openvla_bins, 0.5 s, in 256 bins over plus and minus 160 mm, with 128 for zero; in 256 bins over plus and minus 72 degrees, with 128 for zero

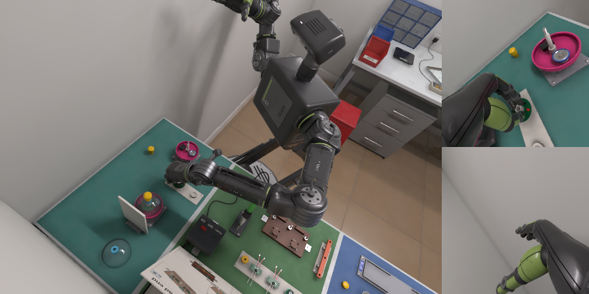R 24 -405 675, -38 66 -65, -72 -65 -24, 96, tips 15 -12 123, 21 106 124, 4 106 125, -13 107 122, -28 104 102. L -157 125 909, -18 59 79, 82 53 -21, 8, tips 15 -31 124, 24 -54 125, 6 -54 125, -10 -42 56, -22 -42 51. Base. Camera 856, 19 -59 -79

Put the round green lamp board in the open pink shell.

128 128 128 128 128 128 255 128 128 128 128 128 128 128 128 128 128 128 128 128 128 128 144 68 97 130 127 128 0 128 128 128 128 128 128 128 128 128 128 128 128 128 128 128 128 128 128
